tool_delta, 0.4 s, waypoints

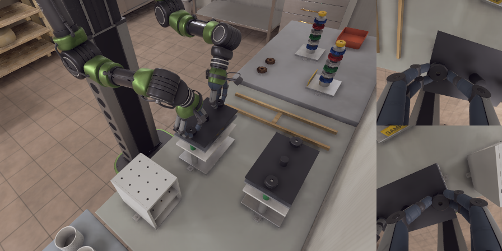R -38 594 530, 0 100 0, -82 0 -57, 24, tips 0 -21 144, 12 16 145, -12 24 146. L 58 596 666, 0 100 0, -47 0 -88, 24, tips 0 20 144, 12 -24 146, -12 -18 145. Base. Camera 800, -6 73 68, 100 9 0

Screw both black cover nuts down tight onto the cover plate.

R495501501500499502508t500495500i500505500m500505500 L505500499500501501508t500504500i500495500m500495501 B500500500
